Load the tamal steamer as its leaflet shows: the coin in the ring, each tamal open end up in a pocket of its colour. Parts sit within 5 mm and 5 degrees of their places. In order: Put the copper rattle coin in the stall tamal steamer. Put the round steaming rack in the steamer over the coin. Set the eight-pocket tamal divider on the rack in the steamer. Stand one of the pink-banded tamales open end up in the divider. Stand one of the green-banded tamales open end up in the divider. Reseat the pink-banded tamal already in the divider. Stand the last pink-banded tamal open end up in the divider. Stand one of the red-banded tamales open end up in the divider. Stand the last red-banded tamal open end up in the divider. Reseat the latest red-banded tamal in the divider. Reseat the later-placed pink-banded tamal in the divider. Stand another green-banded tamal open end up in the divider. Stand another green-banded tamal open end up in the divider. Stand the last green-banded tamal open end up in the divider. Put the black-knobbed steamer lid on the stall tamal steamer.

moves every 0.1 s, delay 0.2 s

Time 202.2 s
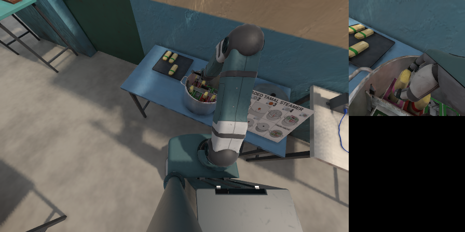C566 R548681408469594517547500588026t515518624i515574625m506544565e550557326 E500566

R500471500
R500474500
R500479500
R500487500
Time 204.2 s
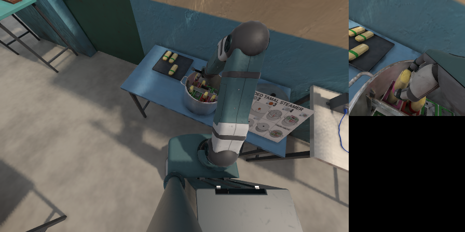C566 R548676408469594517548500588026t515518624i515574625m506544565e550555324 E500566

R500515499
R501511500
R501506500
hold
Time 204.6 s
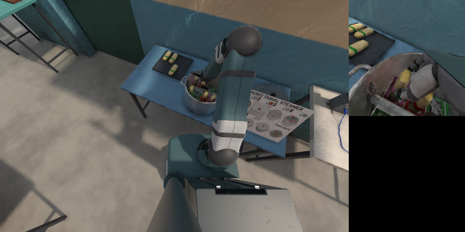C566 R548683408469594517548500588026t515518624i515574625m506544565e551559328 E500566

hold
hold
R500500500t500503500i500497500
R499500499t499500500i500499500
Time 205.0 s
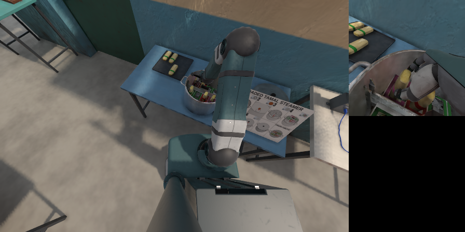C566 R548686408469594517548500588026t515518624i515574625m506544565e551561329 E500566

Rt500498500i500502500
Rt500496500i500504500
R500499500
Rm500500502
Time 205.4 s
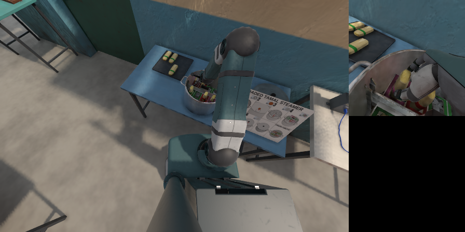C566 R548686407469594517548500588028t514516625i515575625m506544565e551561329 E500566

Ri500501500m500500505
Ri500501500m500500506
R501498500t500498500i500504500m500500506
R501488500t501498500
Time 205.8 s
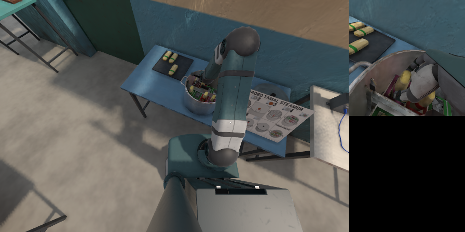C566 R548686407469594517548500588032t514514625i515578625m506544568e551560329 E500566

R501476500
R500468500m500500501
R499467500499499499500
R495469505497494496500
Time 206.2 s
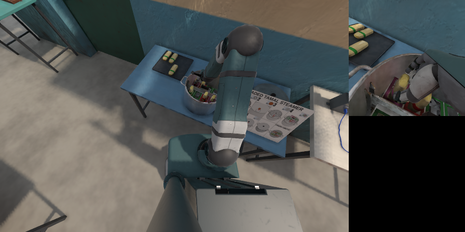C566 R548681407469594517548500588036t515512625i515582625m506544573e551557326 E500566

R490473510496489493500
R487480513496486491500
R486488513496485490500
R486493513497484490500
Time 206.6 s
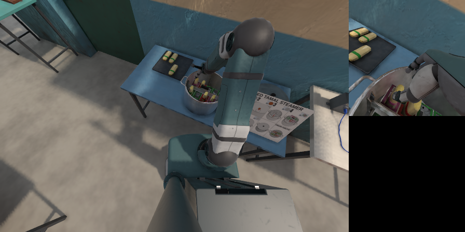C566 R547669409472595513543500590036t515512625i515582625m506544574e549550320 E500566

R486496513498484490500
R486497512498484490500
R486497512499484490500
R486498511500485491500
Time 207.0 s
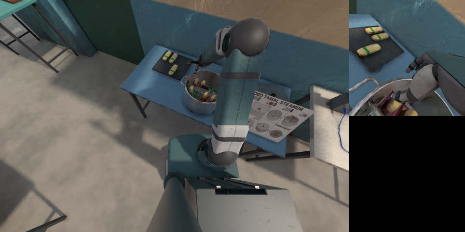C566 R542665413484599503522500598036t515512625i515582625m506544574e547551320 E500566

R486499511500485491500
R486500511500484490500
R487500511501484490500
R486500510502484490500
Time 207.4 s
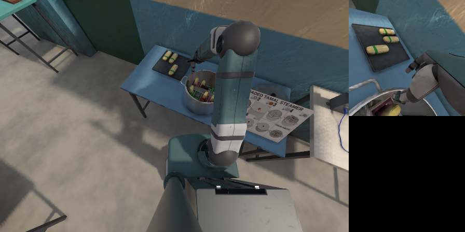C566 R537664418498600500500500600036t515512625i515582625m506544574e544554323 E500566

R486499510503484491500
R486500511503485491500
R486501511503485491500
R486500511504485490500
